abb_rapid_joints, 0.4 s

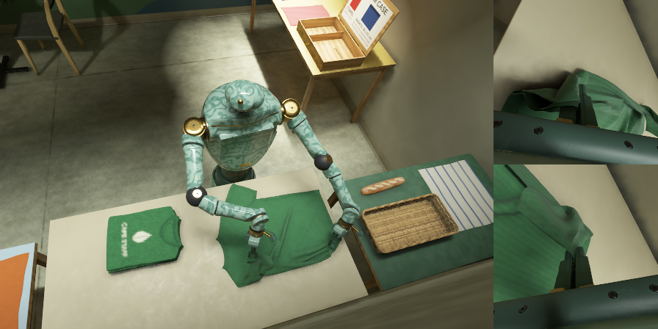R joints 86 17 -95 79 73 -96 -136, 628 -117 935, 54 -24 -81, 65 -50 58, 3. L joints 71 26 -73 19 -72 57 -32, 694 319 842, 50 -48 -72, 10 -80 60, 3. Torso joints 342. Base. Camera 886 -345 2293, -46 23 -86, 32 95 8
T_ROB_R: MoveAbsJ [85.6,17.3,-95.3,79.1,73.4,-95.8,-136.0], vmax, fine, tool0;
T_ROB_R: g_MoveTo 2.7;
T_ROB_L: MoveAbsJ [70.5,25.6,-73.2,18.6,-71.7,57.3,-32.2], vmax, fine, tool0;
T_ROB_L: g_MoveTo 2.8;
Set_torso [342.5];
Set_base [0.0,0.0,0.0];

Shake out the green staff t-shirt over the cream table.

T_ROB_R: MoveAbsJ [85.4,18.0,-98.1,86.4,78.6,-102.6,-125.3], vmax, fine, tool0;
T_ROB_R: g_MoveTo 3.3;
T_ROB_L: MoveAbsJ [69.6,30.1,-74.5,27.0,-73.2,57.5,-28.7], vmax, fine, tool0;
T_ROB_L: g_MoveTo 3.0;
Set_base [0.2,0.1,0.0];
